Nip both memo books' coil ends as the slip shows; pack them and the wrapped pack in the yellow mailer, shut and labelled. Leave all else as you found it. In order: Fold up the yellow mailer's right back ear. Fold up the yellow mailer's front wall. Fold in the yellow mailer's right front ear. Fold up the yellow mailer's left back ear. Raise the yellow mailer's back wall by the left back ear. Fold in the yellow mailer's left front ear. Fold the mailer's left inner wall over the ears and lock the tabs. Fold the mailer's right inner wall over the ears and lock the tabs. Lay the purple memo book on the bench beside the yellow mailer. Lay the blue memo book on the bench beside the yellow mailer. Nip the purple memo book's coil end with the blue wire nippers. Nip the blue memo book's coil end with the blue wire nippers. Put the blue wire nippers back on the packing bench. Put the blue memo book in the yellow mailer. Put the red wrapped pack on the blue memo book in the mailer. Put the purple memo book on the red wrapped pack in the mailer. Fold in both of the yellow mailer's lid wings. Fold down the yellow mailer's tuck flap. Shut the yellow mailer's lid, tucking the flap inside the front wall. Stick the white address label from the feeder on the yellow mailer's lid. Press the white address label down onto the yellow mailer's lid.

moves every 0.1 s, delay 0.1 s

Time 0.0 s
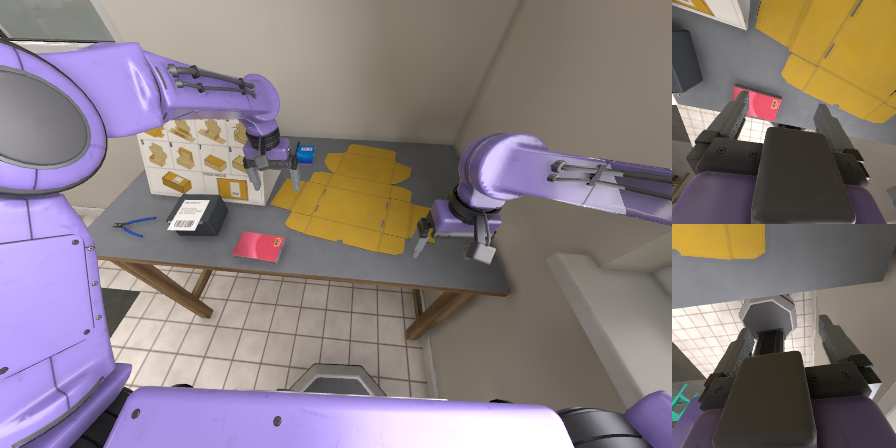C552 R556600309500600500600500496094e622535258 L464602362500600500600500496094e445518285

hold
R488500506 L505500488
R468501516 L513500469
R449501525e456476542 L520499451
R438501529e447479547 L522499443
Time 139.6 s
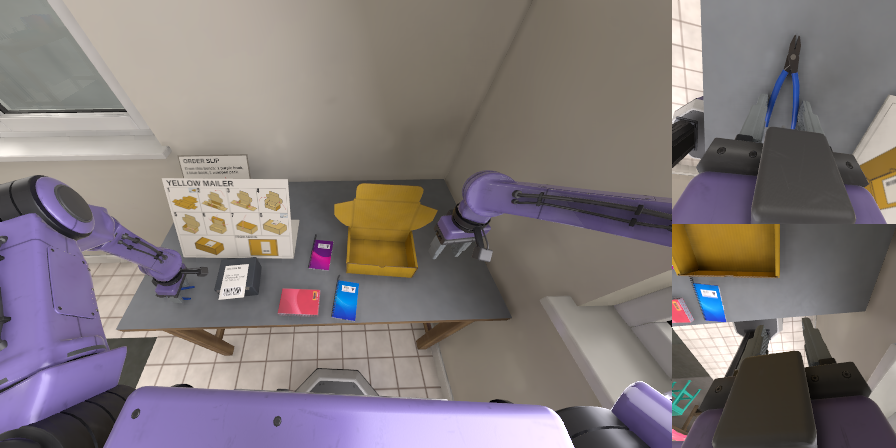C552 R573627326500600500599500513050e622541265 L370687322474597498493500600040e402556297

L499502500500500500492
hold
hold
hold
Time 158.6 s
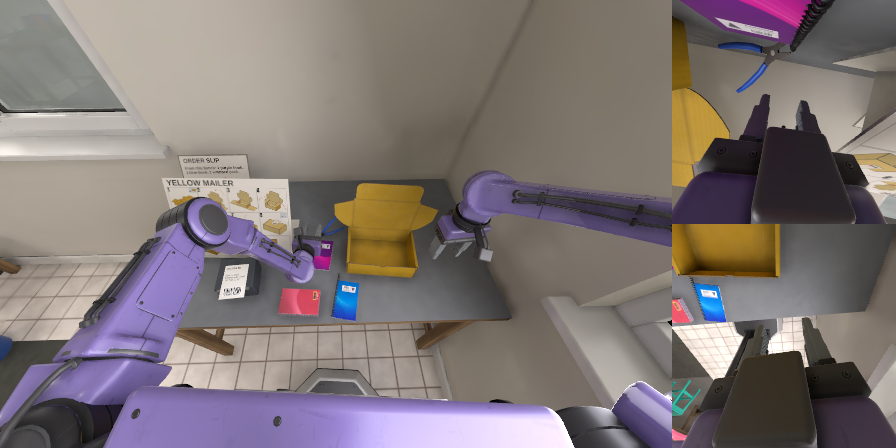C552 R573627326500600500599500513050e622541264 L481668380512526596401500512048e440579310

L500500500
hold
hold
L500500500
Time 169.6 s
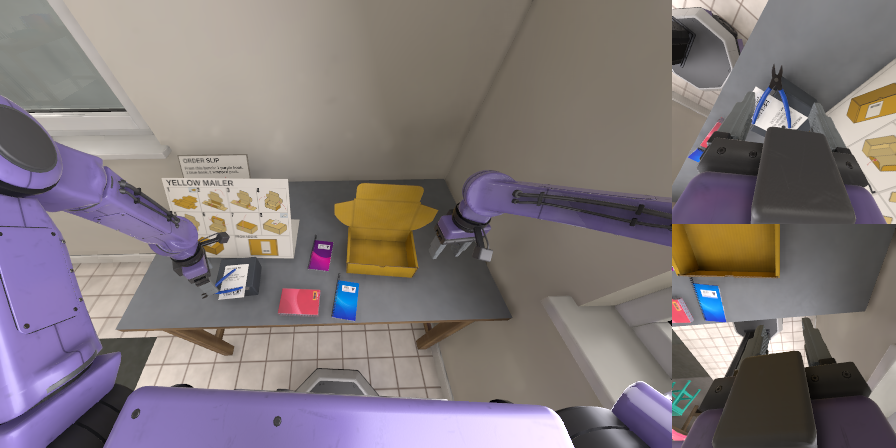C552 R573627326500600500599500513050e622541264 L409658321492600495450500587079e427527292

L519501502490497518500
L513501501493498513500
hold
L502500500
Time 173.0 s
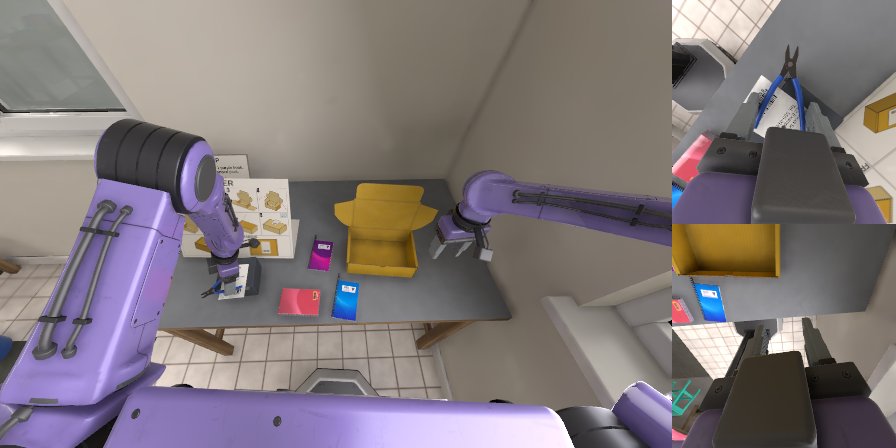C552 R573627326500600500599500513050e622541264 L416667322471594482446500584069e453540302

L500500500500500500491
hold
hold
hold
L500500500500500500490
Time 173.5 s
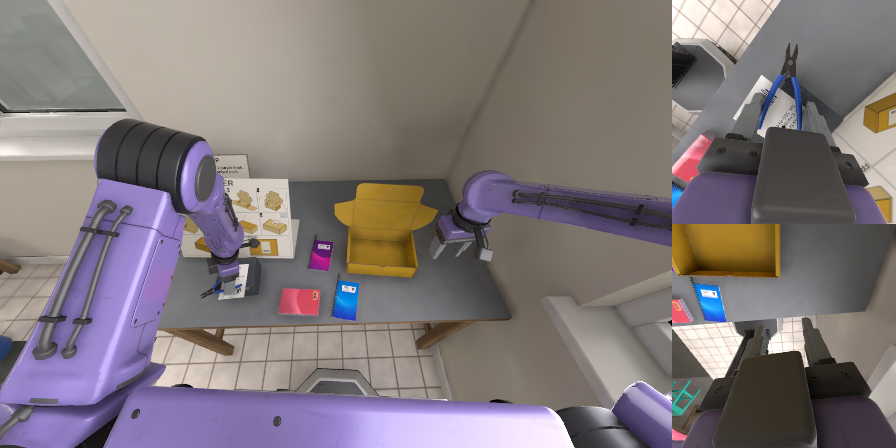C552 R573627326500600500599500513050e622541264 L416667322471594482446500584060e453540302

hold
hold
hold
L500500500500500500490
hold
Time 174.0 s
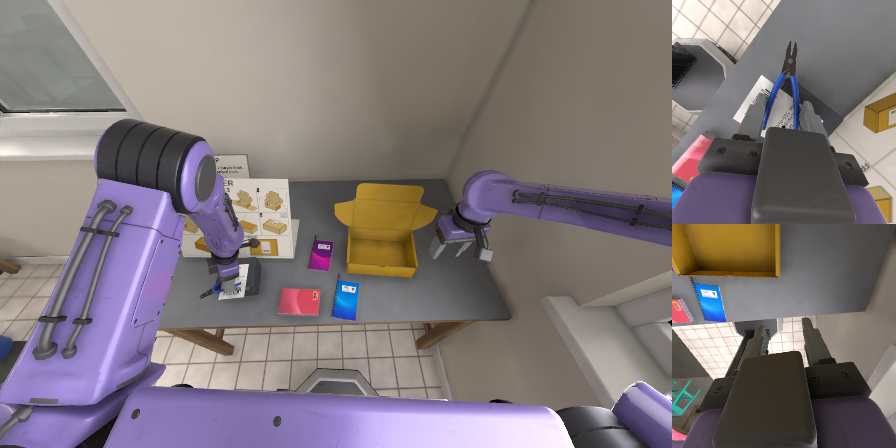C552 R573627326500600500599500513050e622541264 L416667322471594482446500584041e453540302

hold
hold
L500500500500500500490
L500500500500500500490
hold
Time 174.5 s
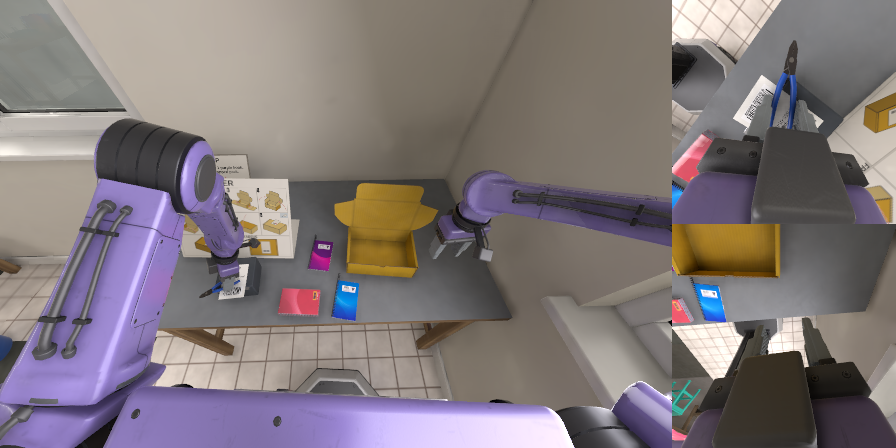C552 R573627326500600500599500513050e622541264 L416667322471594482446500584034e453540302

L500500500500500500490
hold
hold
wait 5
L507483500501499498500
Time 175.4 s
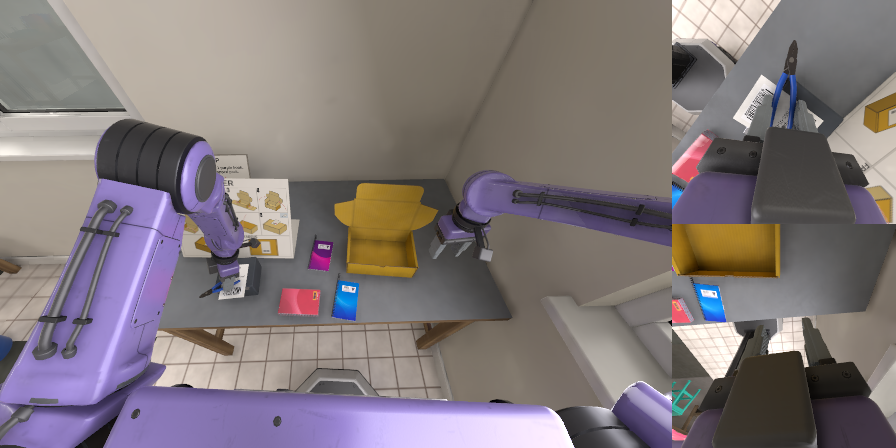C552 R573627326500600500599500513050e622541264 L416667322471594482446500584034e453540302

L515467501503498495500
L525463502506495491500
L533473502509492487500
L538487503511489485500
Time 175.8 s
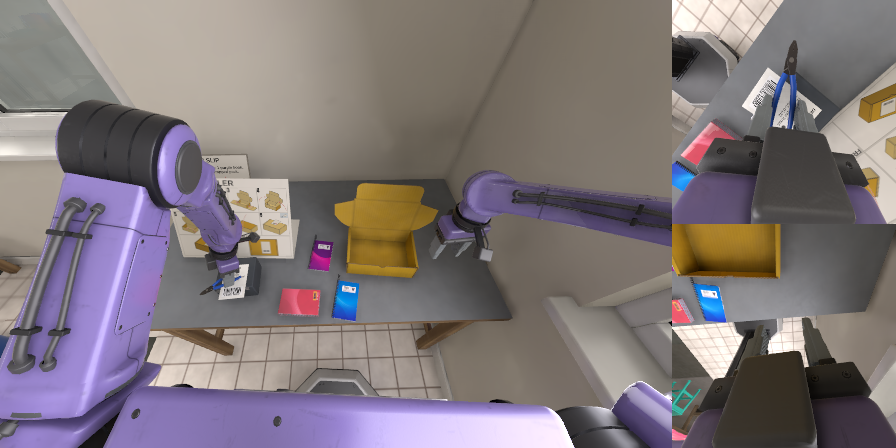C552 R573627326500600500599500513050e622541264 L420659322476596484445499583034e453532297

L541495506512489484500
L542499507513489483500
L542501506513489484500
L542501505514489484500
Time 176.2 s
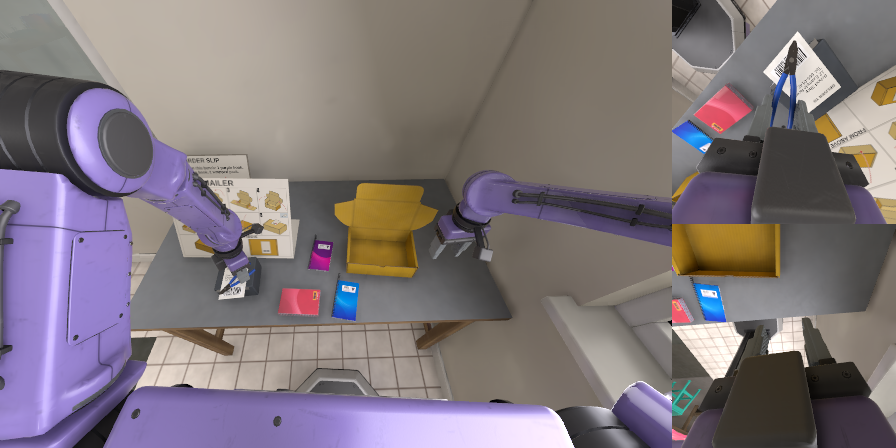C552 R573627326500600500599500513050e622541264 L433656324494600496435499576034e445525292

L541501505515489485500
L541500506516489485500
L541500507516489486500
L540500507516489487500
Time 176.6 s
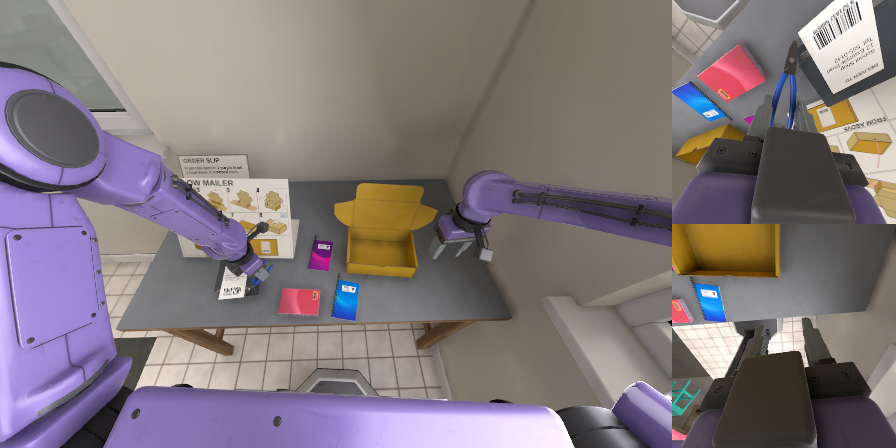C552 R573627326500600500599500513050e622541265 L447656326511598513425500566034e435523291

L540500507516489487500e468516506
L540499507517489488500e471521509
L540499507518489488500e476526513
L539498507518489489500
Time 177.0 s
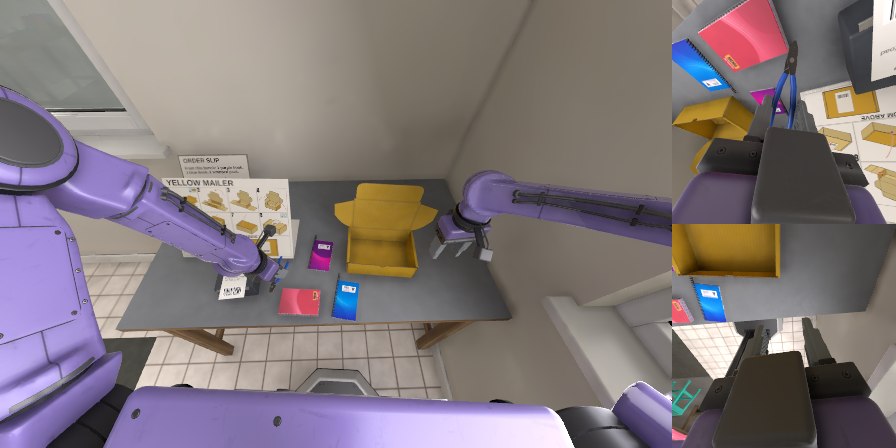C552 R573627326500600500599500513050e622541264 L461656329522592533417500556034e425528292

L538498507518489489500
L539498507519489490500
L538499506519489490500
L539498506520489491500e531533524
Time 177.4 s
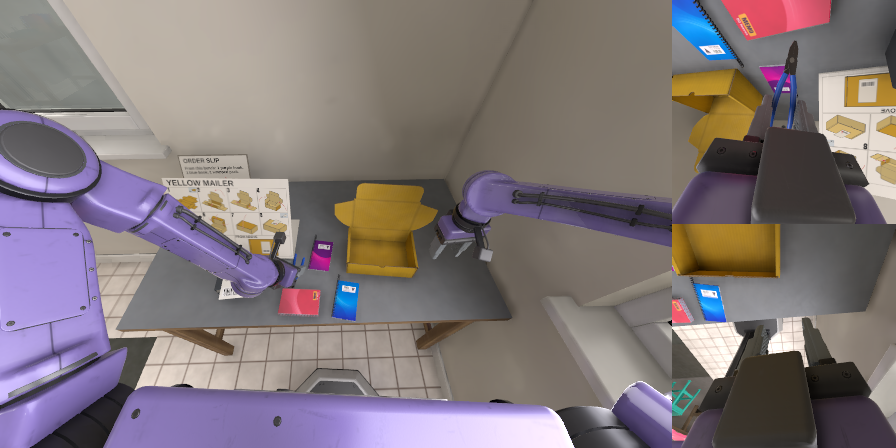C552 R573627326500600500599500513050e622541264 L474656331527579555411499545034e421537298

L538498506520489492500e542532522
L538498506520489493500e554531519
L537498505520489493500
L537500505520489494500
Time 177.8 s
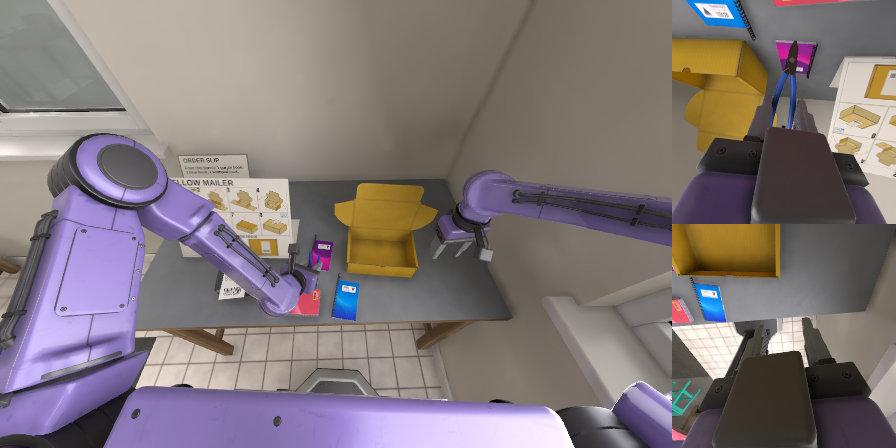C552 R573627326500600500599500513050e622541264 L487655334525562574405499533034e433548305

L536503504520489494500
L534514503518490496500
L530522502515492497500
L520521501509495498500e531538497
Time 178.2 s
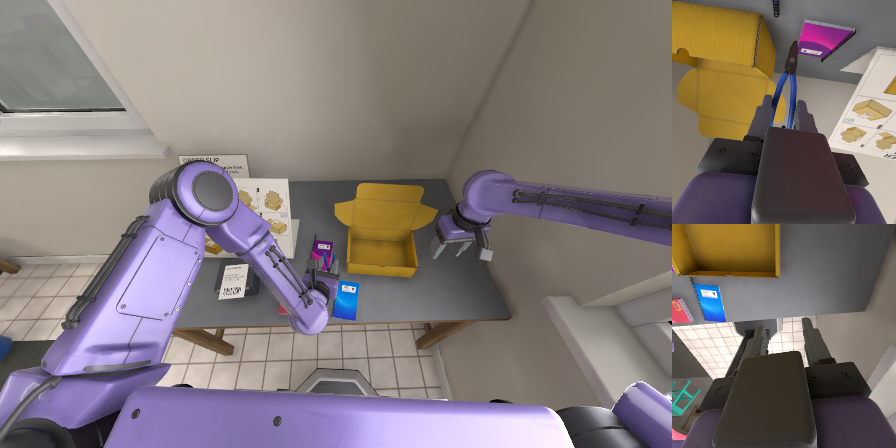C552 R573627326500600500599500513050e622541264 L499656336518542589402499520034e454560308

L510513500504498499510
L502506499
L499503499500500500518
hold
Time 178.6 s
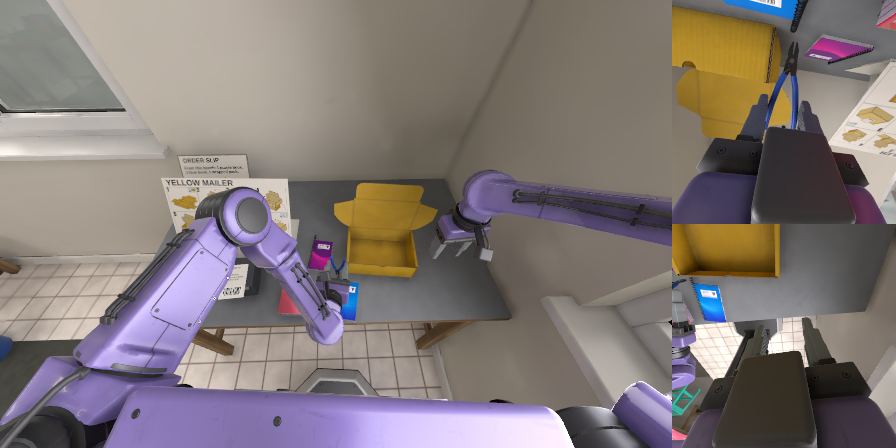C552 R573627326500600500599500513050e622541264 L504661336514534593401499515044e461569307

L500502500500500500511
L500504500
L500506500
hold
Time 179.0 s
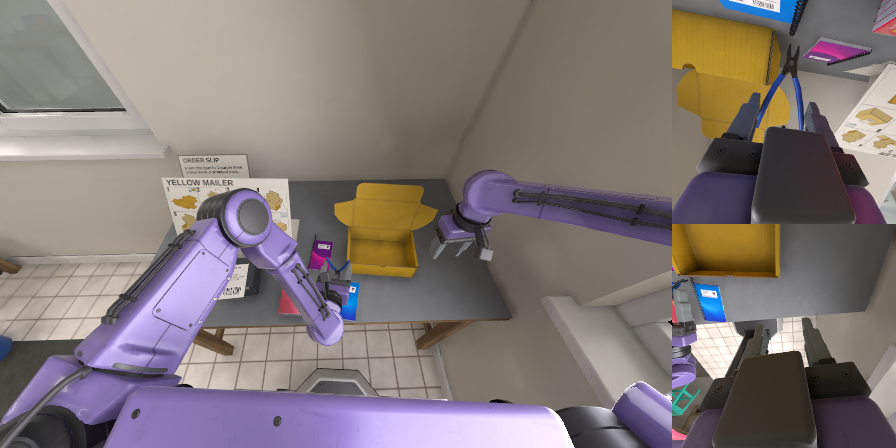C552 R573627326500600500599500513050e622541264 L504662336514534593401499515065e462570307

hold
hold
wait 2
L501500498
L502501496e498505501
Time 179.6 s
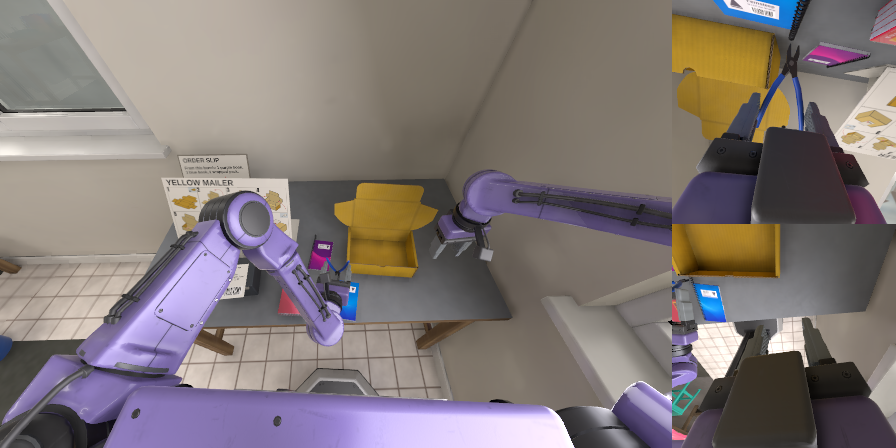C552 R573627326500600500599500513050e622541264 L504664336514534593401499516065e462571307

L503502495e496507501
L503502495500500500503e493509502
hold
hold
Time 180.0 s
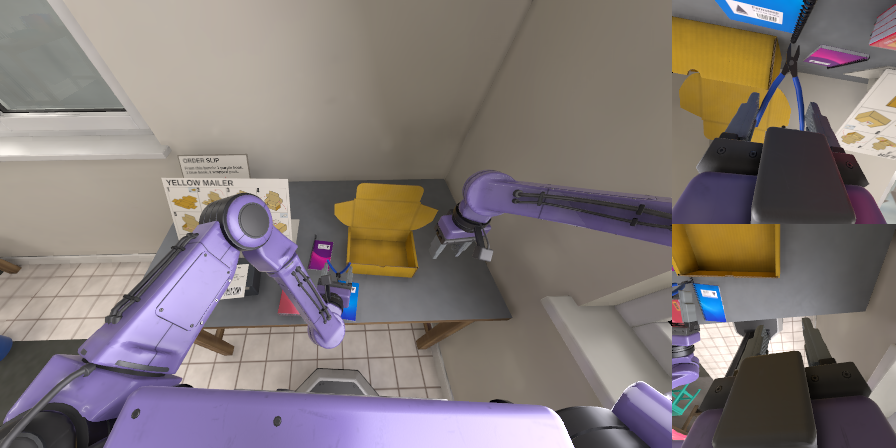C552 R573627326500600500599500513050e622541264 L505664334514534593401499515068e461573308

L500500499
hold
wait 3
L500501500
L500502500
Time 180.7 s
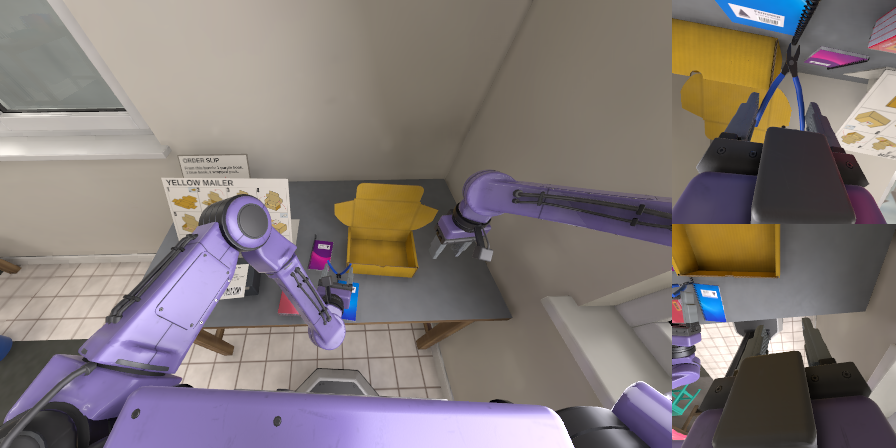C552 R573627326500600500599500513050e622541264 L505664334514534593401499516068e460574308

L499503500
L499503499
hold
L500501500
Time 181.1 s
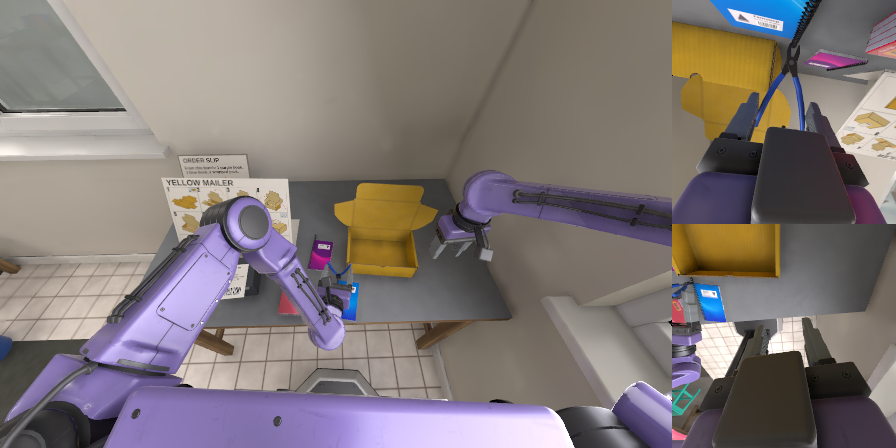C552 R573627326500600500599500513050e622541264 L505665334514534593401499516068e461575308

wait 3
L500501500
L500503500
L500504500
L500504500
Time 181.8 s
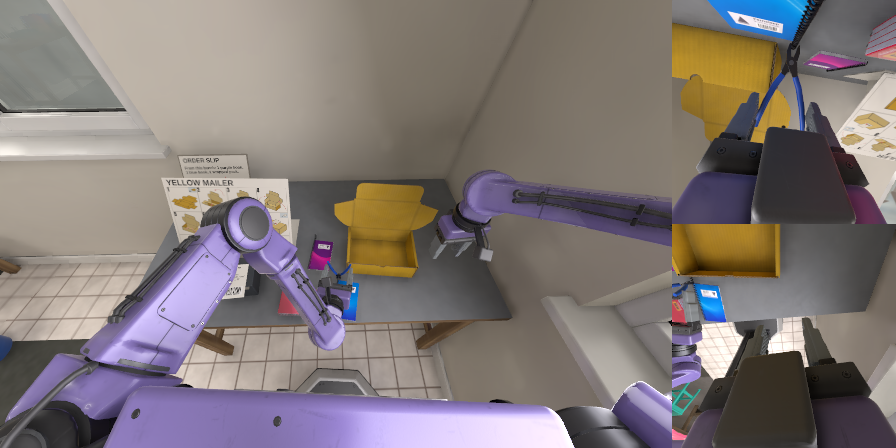C552 R573627326500600500599500513050e622541264 L505666334514534593401499516068e461575308

L500503500
hold
hold
hold
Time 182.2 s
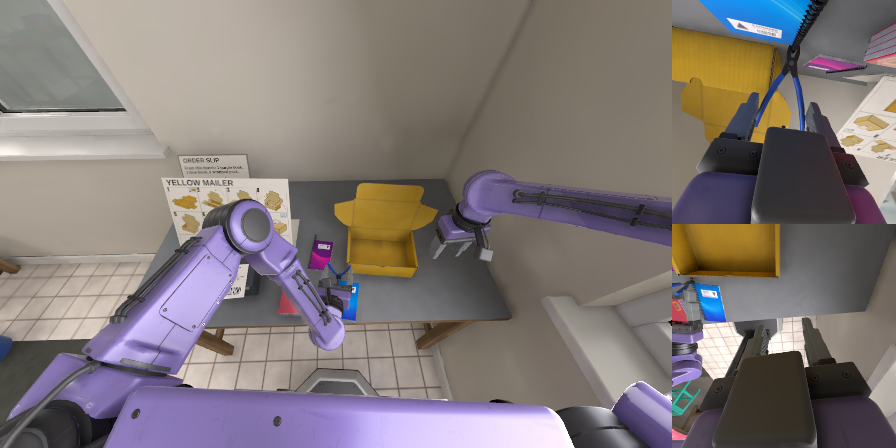C552 R573627326500600500599500513050e622541264 L505667334514534593401499516068e461577308

L500500500500500500494
hold
hold
hold
L500500500500500500492
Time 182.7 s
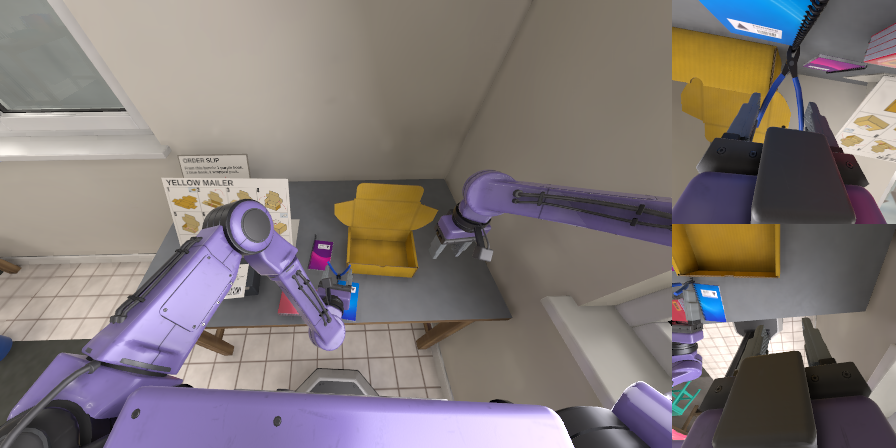C552 R573627326500600500599500513050e622541264 L505667334514534593401499516064e461577308

hold
hold
hold
L499499500500500500490
hold
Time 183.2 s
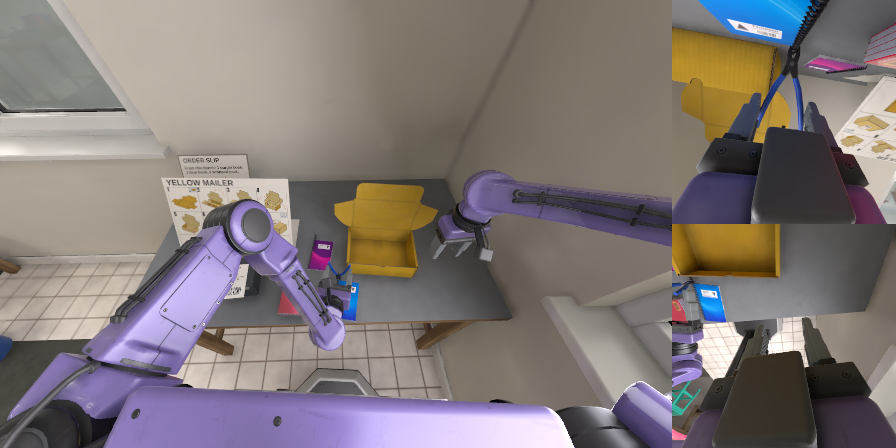C552 R573627326500600500599500513050e622541264 L505667334515534593401499516063e461577307

hold
hold
hold
hold
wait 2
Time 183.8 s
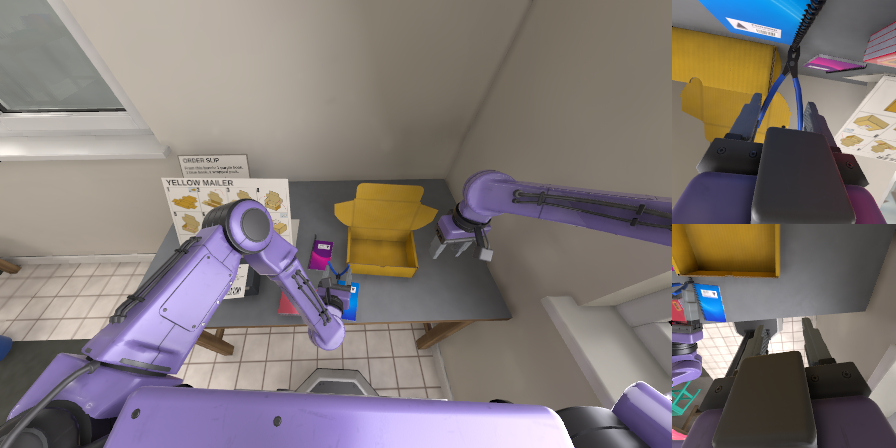C552 R573627326500600500599500513050e622541264 L505667334514534593401499516061e461576308

L500500500500500500510
L500500500500500500507
hold
hold
L500500500500500500497
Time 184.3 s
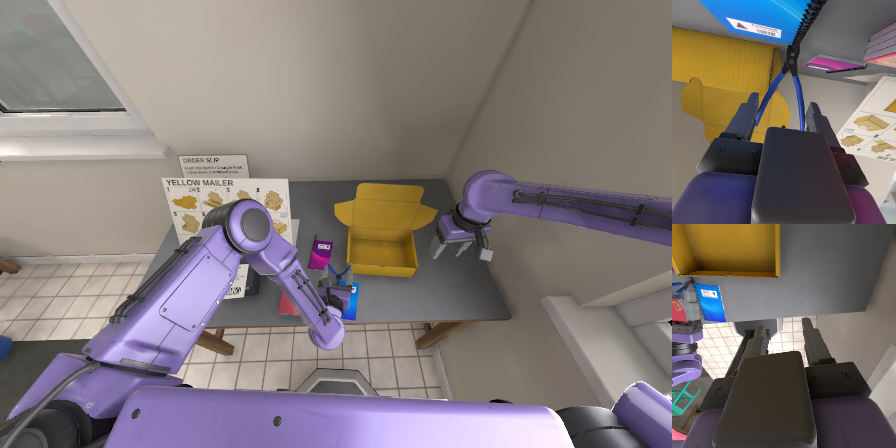C552 R573627326500600500599500513050e622541264 L505667334515534593401499516068e461576308

hold
L500498500
L500494499
L500490499
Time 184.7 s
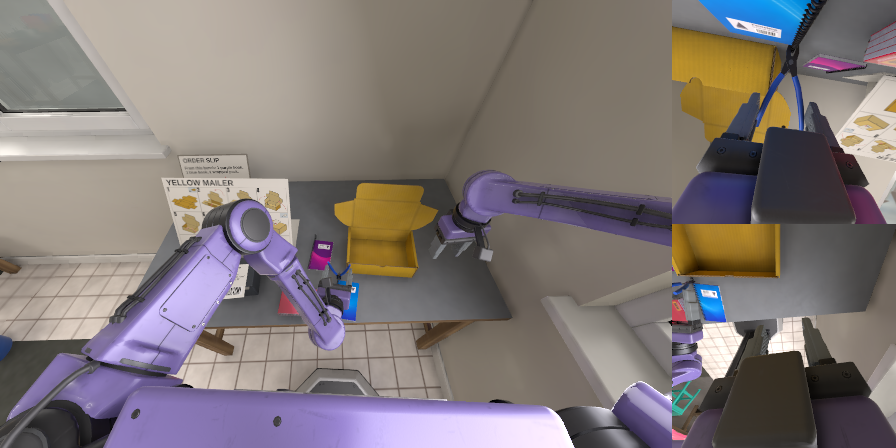C552 R573627326500600500599500513050e622541264 L505667334514534593401499516066e461576308

L500487500
L500489501500500500503
L500493500
hold
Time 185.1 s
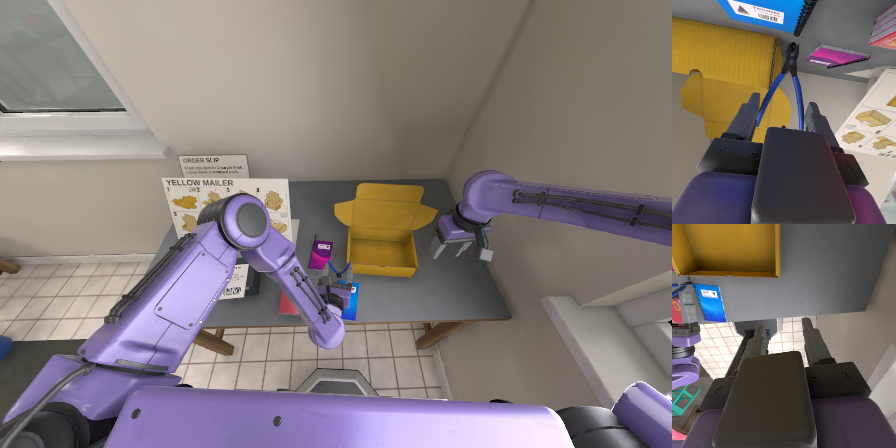C552 R573627326500600500599500513050e622541264 L505663334515534593401499516069e460573308

L500499500501500499497
hold
hold
L500500500500500500500
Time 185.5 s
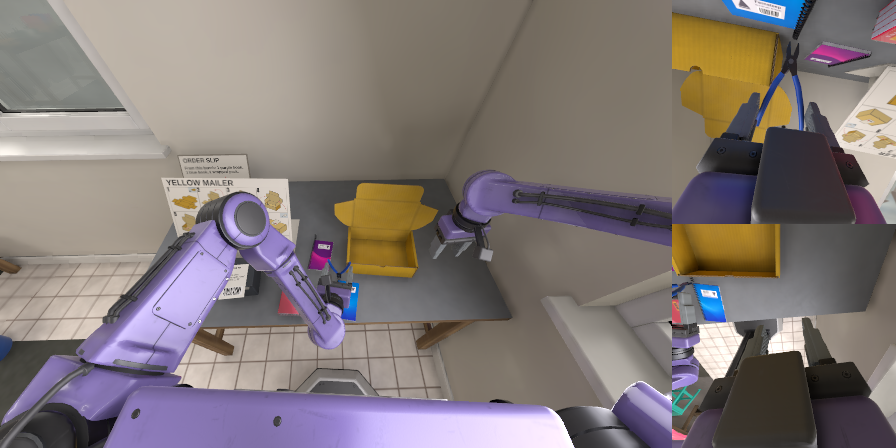C552 R573627326500600500599500513050e622541264 L505663334515534593401500516066e460573308

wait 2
L500497500500500500490
L500495500500500500490
L500493500500500500490
L499493500500500500490
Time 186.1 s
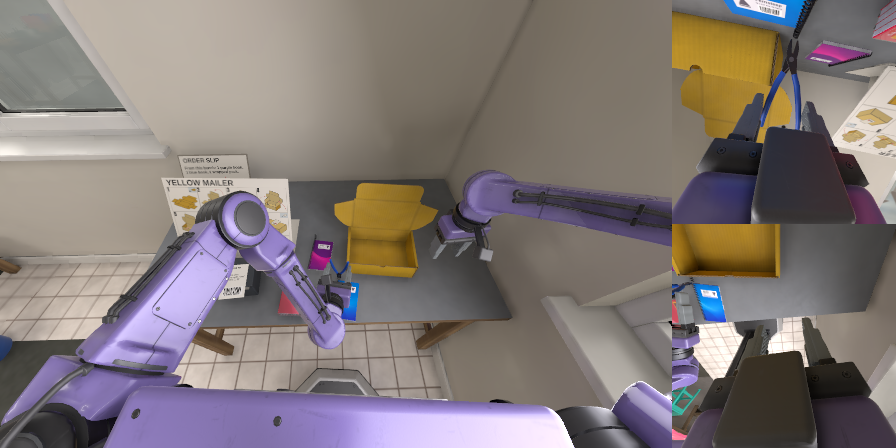C552 R573627326500600500599500513050e622541264 L505662334515534593401500516056e460572308

L499493500500500500490
L500493500500500500490
L500493500500500500490
L498492500499501500490
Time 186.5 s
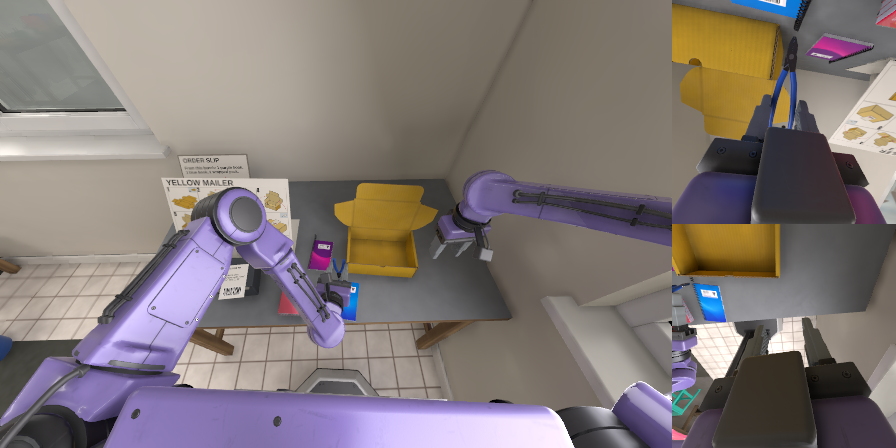C552 R573627326500600500599500513050e622541264 L505660334515534593401500516037e459570308

L485486500496504501490
L470479501491508502490
L457476505487512503490e431451499
L450478508484514504500
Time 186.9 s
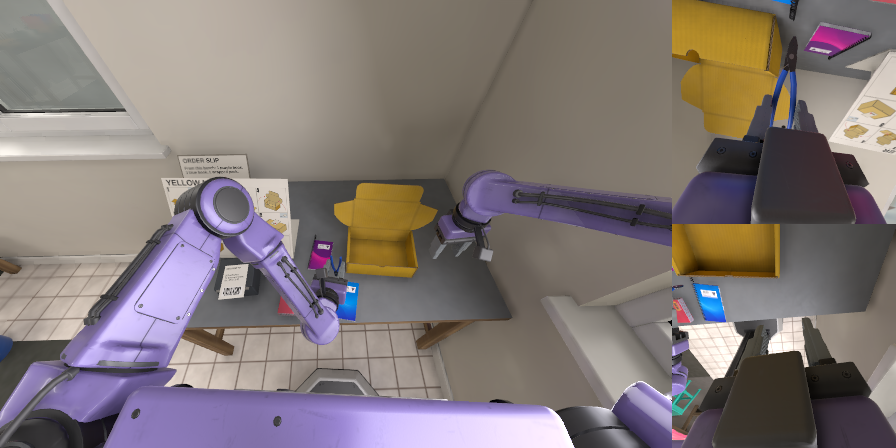C552 R573627326499600500599501513050e622541264 L501656334518538591402499520034e452564309

L448481510484515505500
L448482509483515506500
L448483508483515507500
L447485507483515507500e438456452
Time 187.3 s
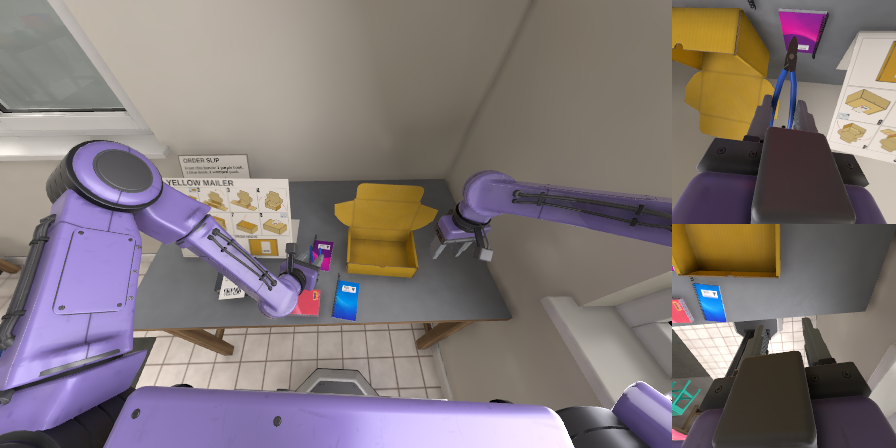C552 R573627326500600500599500513050e622541264 L484649337529555578407499536034e424547303

L446486505484515508500
L444488504484515509500
L443490504484515510500
L443493503485515511500
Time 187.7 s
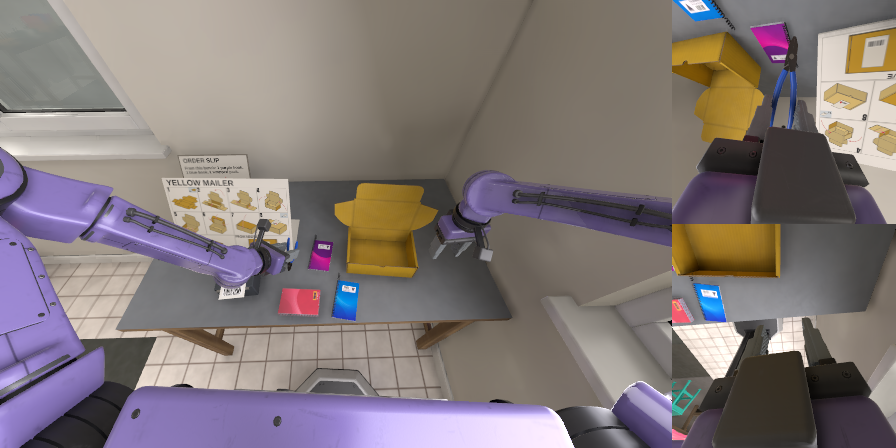C552 R573627326500600500599500513050e622541264 L466644339536571560415500552034e406534287

L442495501485515511500
L441498499486515512500
L440500498486515513500
L439502496487515514500e500494493
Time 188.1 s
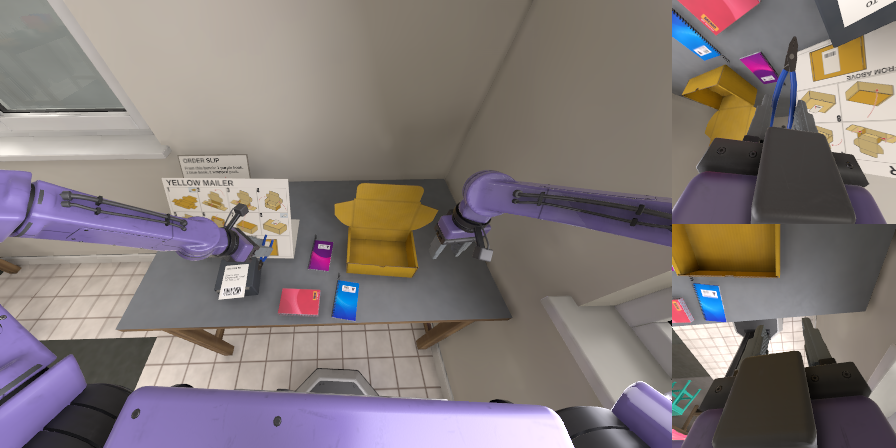C552 R573627326500600500599500513050e622541264 L447642339536584540425500567034e401527277

L439502494488515514500e501496496
L438502492489515515500e501498498
L438501491489515515500e504497500
L438501489490515516500e505498502
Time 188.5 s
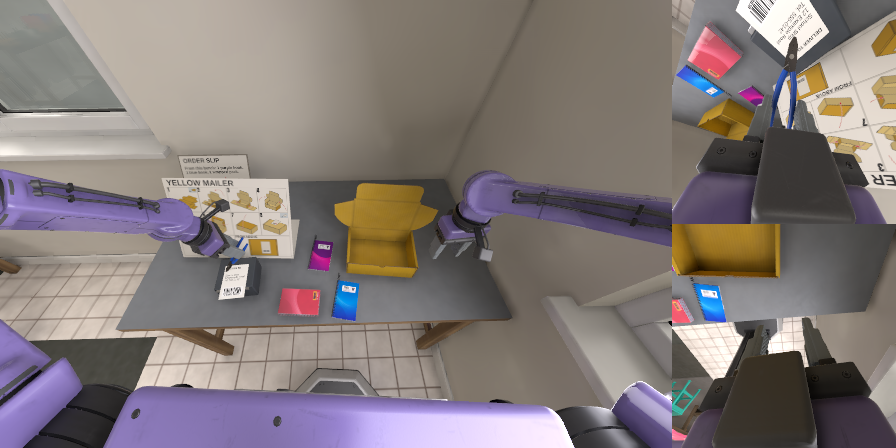C552 R573627326500600500599500513050e622541264 L427642337528594522438500579034e400525274

L438502488490515516500e506498504
L439505486491515517500e506500506
L439510485492515517500e506503510
L439517484492515518500e505506513
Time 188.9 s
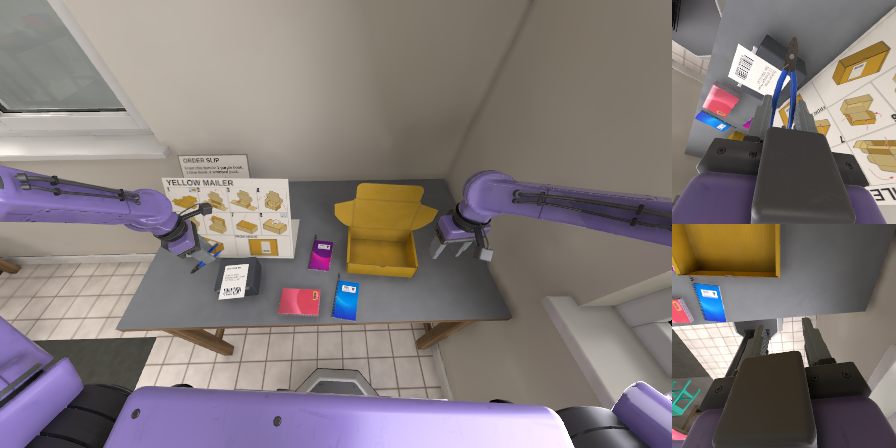C552 R573627326500600500599500513050e622541264 L407643333513599507453500588034e401525275

L439524483493515518500
L440530483494516518500
L444538483496515517500
L450546484497514516500
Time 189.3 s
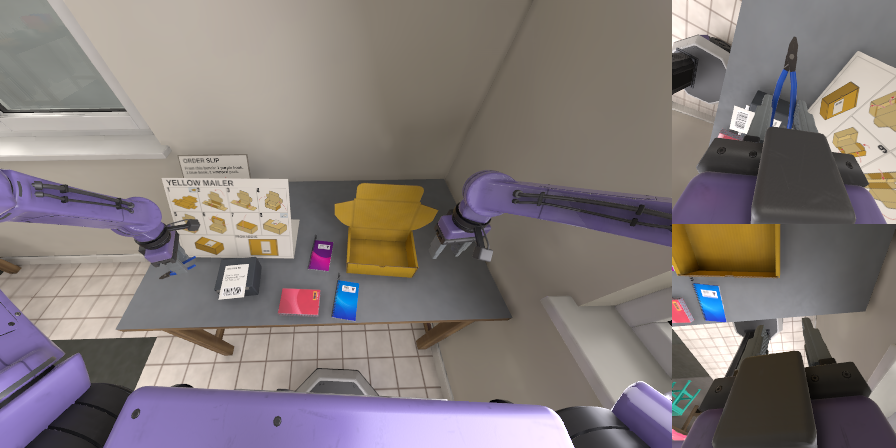C552 R573627326500600500599500513050e622541264 L387650327494600498470501595034e402528280

L462554486497512515500
L473559489498511515500
L484561494499511514500
L492558498500510512500
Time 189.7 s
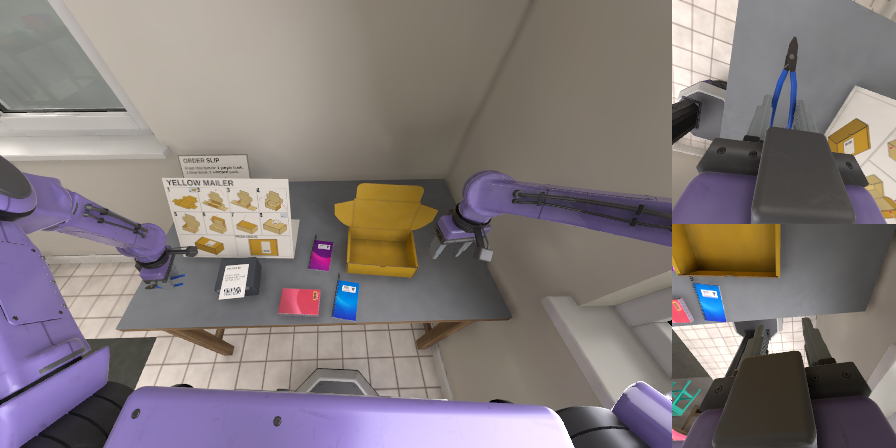C552 R573627326500600500599500513050e622541265 L373668322477597495484501599034e406540292

L497544500500507507500
L500527501500504504500
L500514501
L500508500
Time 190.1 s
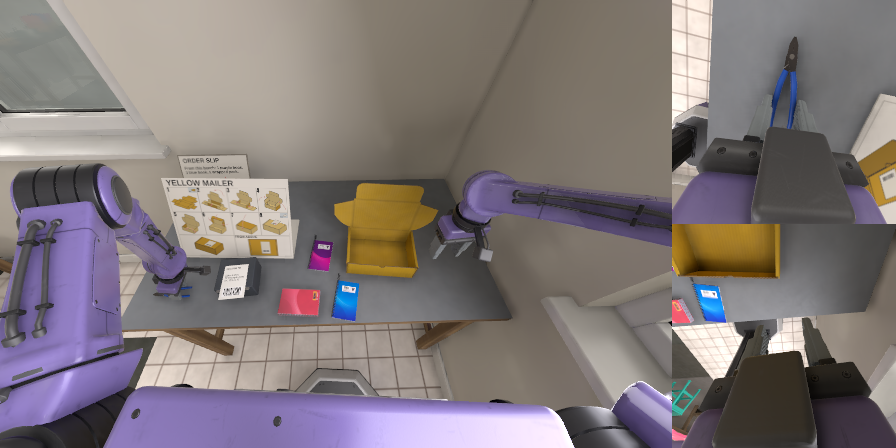C552 R573627326500600500599500513050e622541264 L370684321466594497492501600034e415555303

hold
L500503500500500500510
L500503500500500500504
L500502500500500500507
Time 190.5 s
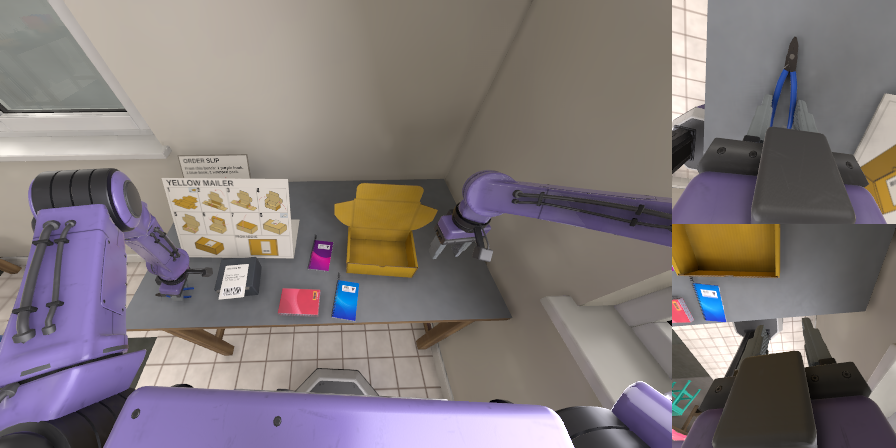C552 R573627326500600500599500513050e622541265 L370686322466594497493500600044e416557304

hold
L500500500
L500500500500500500497
hold
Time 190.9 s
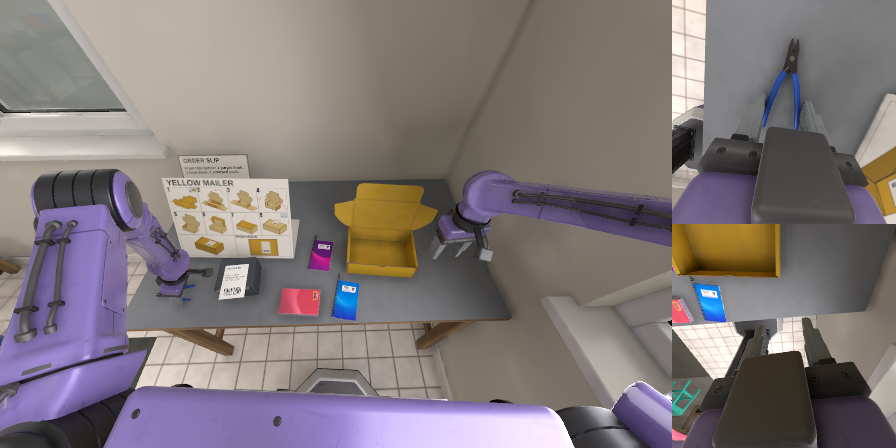C552 R573627326500600500599500513050e622541264 L370686321466594497493500600052e417557304

hold
L500500500500500500516
hold
hold
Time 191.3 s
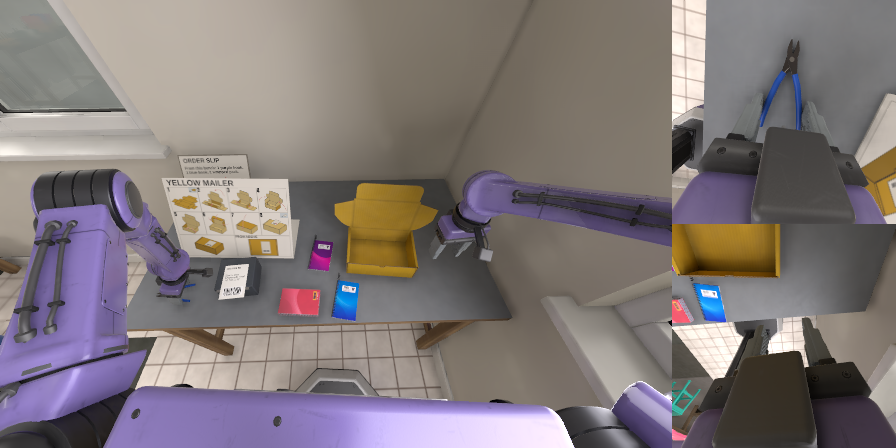C552 R573627326500600500599500513050e622541264 L370686321466594497493500600066e417557304

L500500500500500500497
hold
hold
L500500500500500500516
hold
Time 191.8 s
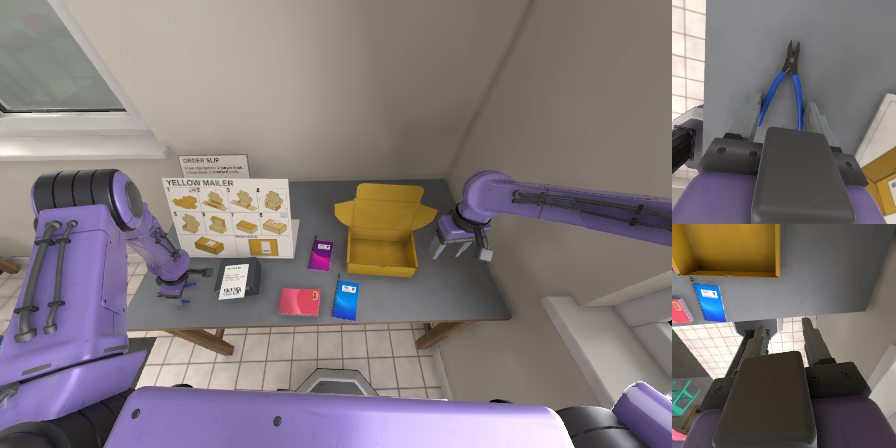C552 R573627326500600500599500513050e622541264 L370686321466594497493500600063e417557304

hold
hold
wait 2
R479508497500502500508 L500479500500502499500e494479492
R457517494500505500516 L500460500500504499500e493460485
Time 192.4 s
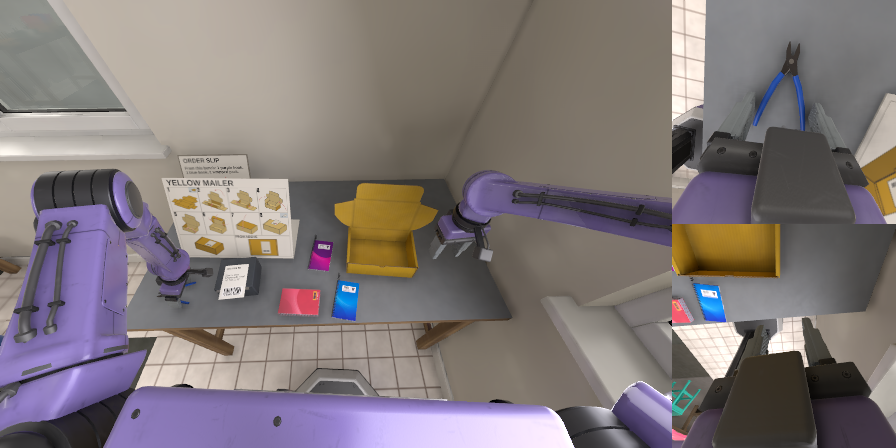C552 R573627326500600500599500513050e622541264 L371686322466594497493500600079e417557304

R439524490500507500500 L502451502500511498500e490451479
R434525489500508500509 L504460501500517497490
R434525489500509500500e454492541 L506468501499522496500
R434525490500509501509e450496540 L509472501499523496494
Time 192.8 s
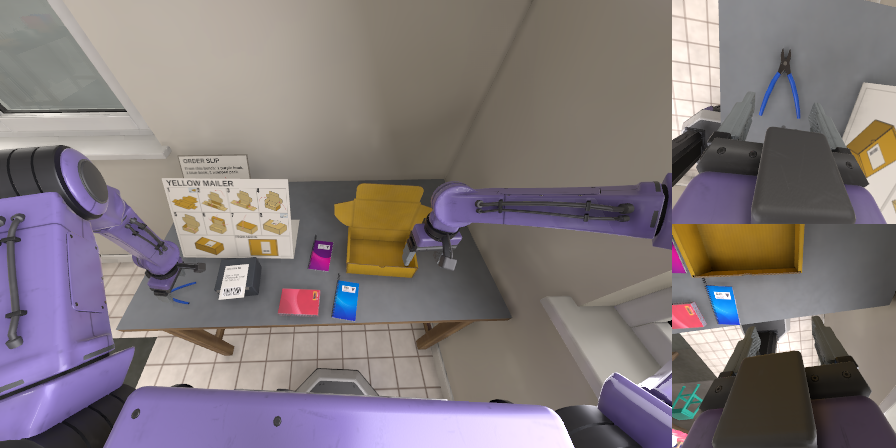C552 R557634323500600500600500506075e612537275 L371673322467595501503500600070e414544299

R435526490501509501500e447500538 L511473501499524496500
R435526490501508501503e444503535 L513473501499524496495
R435526489501508501500e441506532 L516474501498524496500
R435527490500508501500e439510528 L518476501498524496496
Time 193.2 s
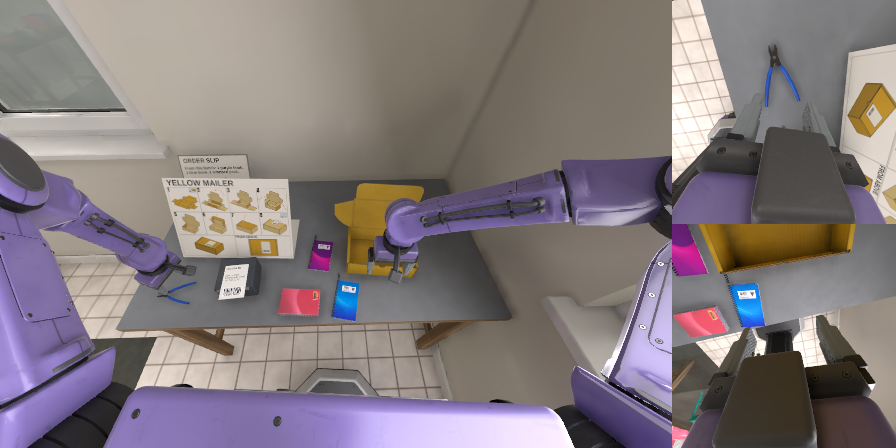C552 R535642320501600500600499496087e594536289 L374663322473596509531500595059e409534290

R439533491500508501500e440516525 L520478500498524496500
R448537492500507501500e445521521 L521479500498524496495
R465529494 L522479500497523496500
R483516497 L523479500497523496496
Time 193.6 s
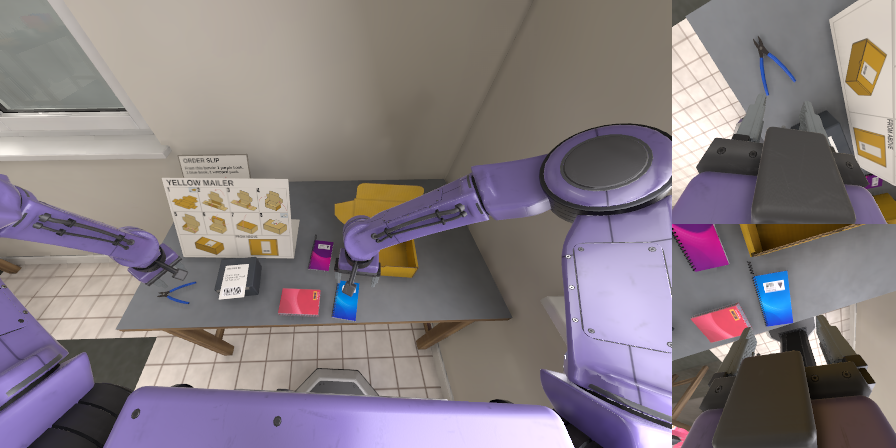C552 R515653317501600500599499487087e573541298 L381655322481597513557500582050e403527279

L524479499497524497500
L524479499497524497495
L524479499496524498500
L523480499496523497496e483502473
